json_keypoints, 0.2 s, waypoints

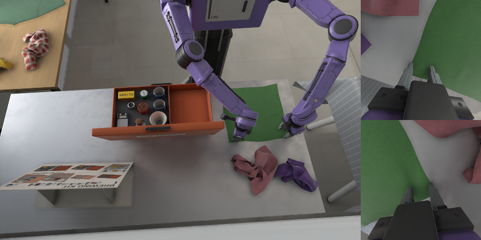R 576 27 14, 0 0 -100, 94 -34 0, 41. L 575 259 14, 0 -1 -100, -96 -28 0, 40. Base. Camera 958 -258 1111, -40 2 -92, 7 100 -1
{"right": {"points": [576.3, 27.0, 134.5, 547.5, 37.1, 14.5, 605.0, 16.6, 14.5]}, "left": {"points": [575.0, 260.5, 134.1, 546.3, 250.9, 14.1, 604.1, 267.6, 14.1]}, "base": [0.0, 0.0, 0.000]}

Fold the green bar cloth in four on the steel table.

{"right": {"points": [575.4, 27.1, 131.3, 549.5, 36.2, 11.3, 601.3, 17.6, 11.3]}, "left": {"points": [575.2, 259.5, 129.9, 548.9, 251.6, 9.9, 601.8, 266.9, 9.9]}}
